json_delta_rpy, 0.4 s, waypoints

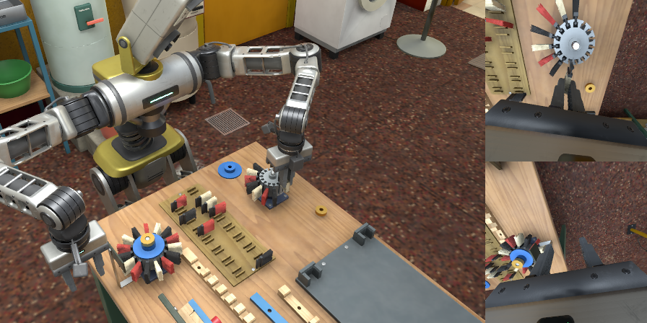R 439 -420 187, 0 0 -100, -6 -100 0, 50. L 470 144 125, 0 1 -100, 25 97 1, 8. Base. Camera 1052 -566 1010, -54 51 -67, 67 74 2

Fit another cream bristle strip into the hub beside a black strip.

{"right": {"position": {"x": 0.0, "y": 0.0, "z": 0.1}}, "left": {"position": {"x": -0.3, "y": -0.9, "z": -7.0}, "rotation": {"roll": 0.0, "pitch": 0.0, "yaw": 0.6}, "grip": 0.00}}
